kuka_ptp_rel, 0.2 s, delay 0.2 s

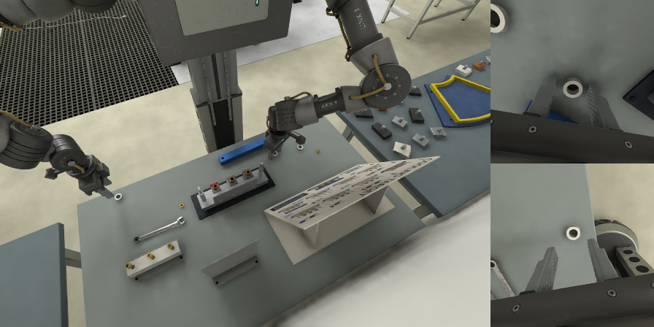R joints 60 83 -121 121 -34 -31 19, 206 -480 79, 1 0 -100, -100 -8 -1, 42. L joints 59 11 -125 112 -63 -43 37, 244 127 13, 0 0 -100, 45 -89 -1, 42. Torso joints 921. Base. Camera 675 -163 741, -50 19 -85, 37 93 -1

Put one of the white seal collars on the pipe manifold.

L: PTP_REL {A1 0.00, A2 -0.07, A3 0.01, A4 -0.06, A5 -0.05, A6 0.04, A7 0.04}
L: GRIP(0.0)
